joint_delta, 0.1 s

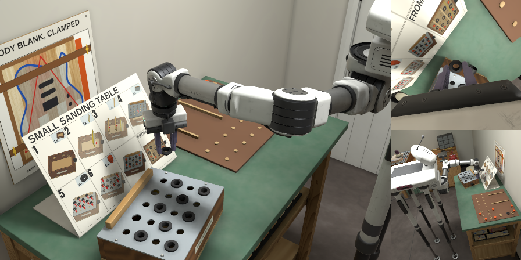R joints -84 104 96 94 76 82 28, 672 325 993, 1 0 -100, -60 -80 0, 30. Torso joints 688. Base. Camera 19 1117 1758, 47 -68 -57, -82 -57 0

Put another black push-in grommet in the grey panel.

R473498502452500512558470
